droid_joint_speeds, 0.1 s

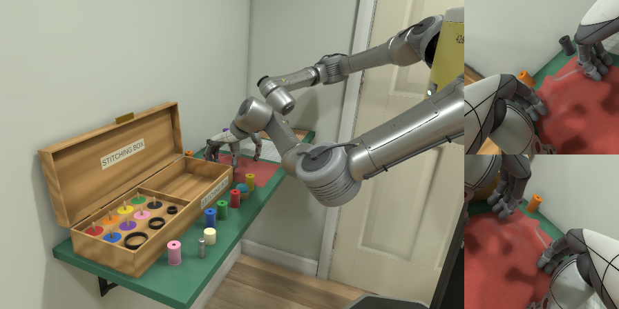R joints 44 56 -55 103 -146 68 -114, 615 -238 16, 0 0 -100, 99 -12 0, 54, tips 13 16 134, 25 87 136, 7 86 136, -11 87 131. L joints 51 11 -62 83 21 -69 51, 668 -110 29, 1 0 -100, -91 42 -1, 47, tips 13 -19 135, 25 -83 136, 7 -82 136, -11 -83 131. Torso joints 740. Base. Camera 490 875 498, 14 -91 -39, -99 -17 3

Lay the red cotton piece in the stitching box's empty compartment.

[0.00, 0.00, 0.00, -0.01, -0.01, -0.01, 0.00, 0.47, 0.000, 0.000, 0.000, 0.000, 0.000, 0.000, 0.000, 0.000, 0.000, 0.000, 0.000, 0.000, -0.05, 0.06, -0.12, 0.10, -0.05, 0.02, 0.12, 0.49, -0.007, 0.025, 0.000, 0.000, -0.022, 0.000, 0.000, -0.018, 0.000, 0.000, -0.031, 0.000, 0.004, 0.000, 0.000, 0.00]
